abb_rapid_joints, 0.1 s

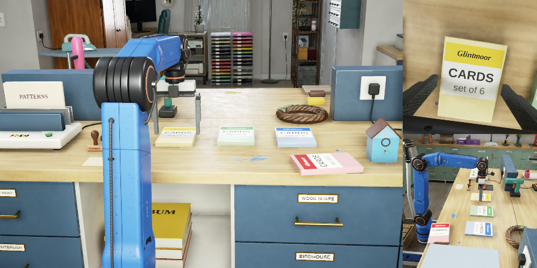R joints 3 3 90 0 87 -3, 838 -103 911, 0 0 -100, 0 -100 0, 128. Camera -629 -345 1364, 95 10 -30, 10 -99 -3
MoveAbsJ [3.2,3.3,89.9,-0.1,86.7,-3.2], vmax, fine, tool0;
g_MoveTo 128.0;

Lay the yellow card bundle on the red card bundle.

MoveAbsJ [3.2,3.2,91.7,-0.1,84.9,-3.2], vmax, fine, tool0;
